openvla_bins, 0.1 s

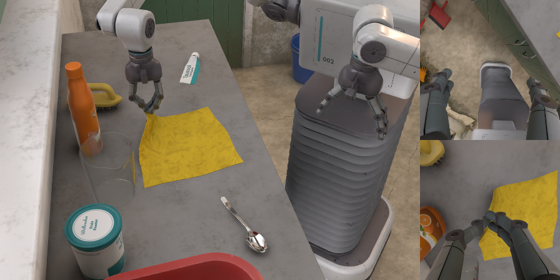R -164 -92 1272, 4 76 65, 99 -13 10, 0, tips 0 -9 146, 12 0 147, -12 4 148. L 326 -45 1096, 1 76 65, -84 -35 42, 126, tips 0 75 145, 12 -74 147, -12 -74 147. Camera 843, -1 -76 -65

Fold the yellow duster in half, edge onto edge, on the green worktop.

136 125 126 128 118 119 0 128 128 128 128 128 128 128 128 128 128 128 128 128 128 128 255 128 128 128 128 128 128 128 128 128
